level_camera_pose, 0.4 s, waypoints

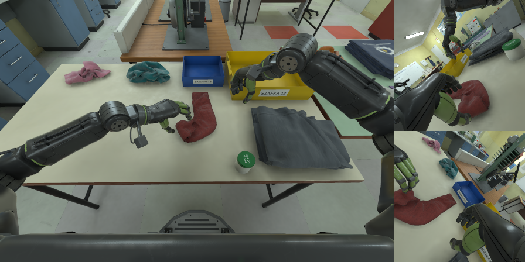R 157 374 429, -1 100 0, -50 -1 87, 40, tips 15 19 124, 21 74 125, 4 74 125, -13 75 122, -28 77 109. L -60 442 354, 35 91 23, -77 42 -49, 61, tips 15 -6 125, 21 -82 125, 4 -83 125, -13 -84 122, -28 -89 109. Base. Head 0 54. Camera 515, 0 81 59, 100 0 0
R539594357499600500450499587040t500500500i500500500m500500500r500500500l500500500 L485610338535591523423542451061t500500500i500500500m500500500r500500500l500500500 B500500500 E500500

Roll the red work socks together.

L485615338536591523424542451052t500494500i500504500m500503500r500504500l500507500
